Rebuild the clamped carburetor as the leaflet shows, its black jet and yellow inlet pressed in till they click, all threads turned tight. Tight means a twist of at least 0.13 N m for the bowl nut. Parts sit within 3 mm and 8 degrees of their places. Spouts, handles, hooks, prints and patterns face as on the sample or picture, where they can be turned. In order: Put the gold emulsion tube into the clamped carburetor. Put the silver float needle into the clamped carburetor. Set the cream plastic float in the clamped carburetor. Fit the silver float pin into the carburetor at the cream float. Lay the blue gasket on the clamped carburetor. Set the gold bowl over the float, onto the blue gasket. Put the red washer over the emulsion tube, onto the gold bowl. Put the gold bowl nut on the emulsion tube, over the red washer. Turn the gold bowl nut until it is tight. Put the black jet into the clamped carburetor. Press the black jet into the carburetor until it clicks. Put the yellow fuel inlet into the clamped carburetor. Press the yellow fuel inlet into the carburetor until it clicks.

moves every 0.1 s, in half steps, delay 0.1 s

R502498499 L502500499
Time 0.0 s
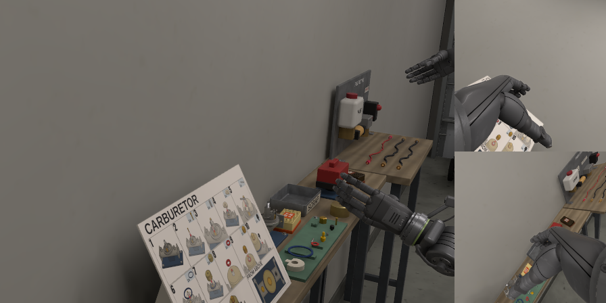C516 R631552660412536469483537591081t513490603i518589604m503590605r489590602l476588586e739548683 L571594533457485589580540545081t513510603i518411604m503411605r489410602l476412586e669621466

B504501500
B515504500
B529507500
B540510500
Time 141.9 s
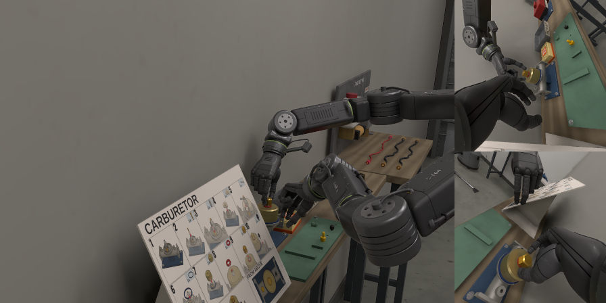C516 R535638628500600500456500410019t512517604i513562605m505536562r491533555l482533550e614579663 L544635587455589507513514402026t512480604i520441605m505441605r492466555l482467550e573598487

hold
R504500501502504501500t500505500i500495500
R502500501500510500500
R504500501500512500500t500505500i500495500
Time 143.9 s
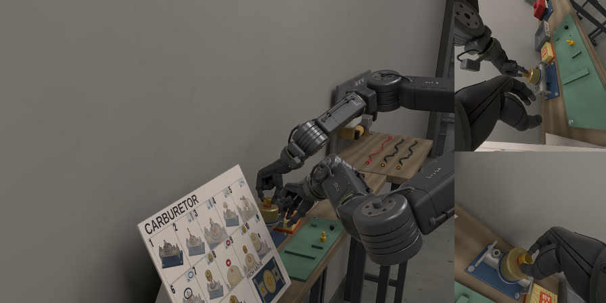C516 R535638628501600499422501563007t513526604i513553605m506537554r492533549l482533544e608568656 L544635587455589507513514402026t512480604i520441605m505441605r492466555l482467550e573597487

R504498499502574501500t500503499i500497499r500499501l500499501e464476425
R504496499502534499500t500499500i500501500m500500501
R504498501501484498500i500501500
R504498501501440498500t501498500i500502500e516478536
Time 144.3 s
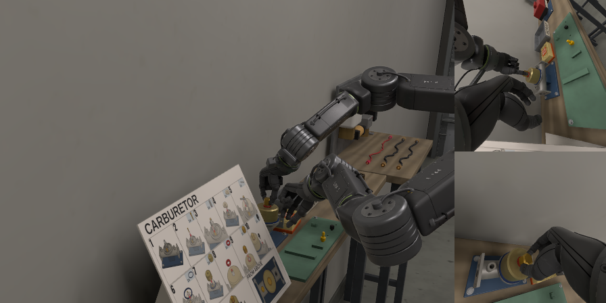C516 R535638628500600500451500587009t512524604i513555605m506537554r492533550l482533545e605564648 L544635587455589507513514402026t512480604i520441605m505441605r492466555l482467550e573597487

R506498502500402500500t501498500i500502500
R506498502500378500500t500494500i500505500m500500501r500500501l500500501e550498592
R506498500500364500500t500494500i500505500m500500504r500501503l500500502
R506498502498360501500m500500505r500500503l501500503
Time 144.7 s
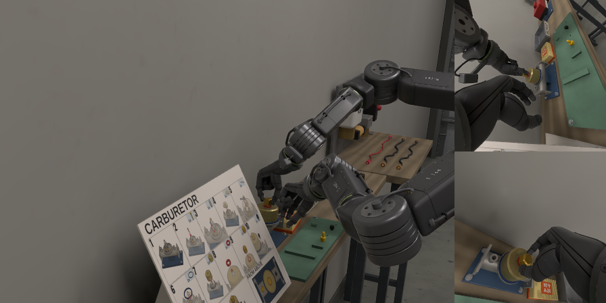C516 R535638628501600500419501558013t513522604i513558605m506537555r492533550l482533545e609562657 L544635587455589507513514402026t512480604i520441605m505441605r492466555l482467550e573597487

R504496501498368501500m500500505l501500503
R504496501497380503500m500500504r500500502
R499494502499390504500
R498494501498396506500l500500501
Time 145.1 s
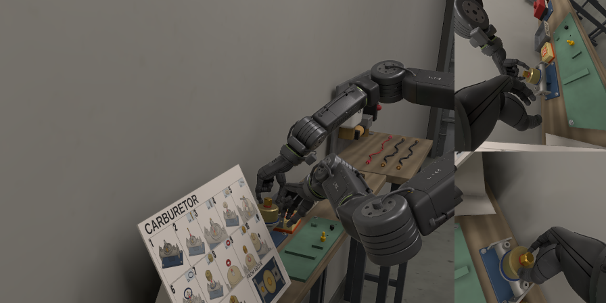C516 R536638628503600501402503479019t513517604i513561605m506536562r492533554l482533549e616564669 L544635587455589507513514402026t512480604i520441605m505441605r492466555l482467550e573598487

R496494501496396505500r500501501
R500496500497396503500
R502498501495396503500r500501501
R504498499495412503500t500504500i500495500r500500501
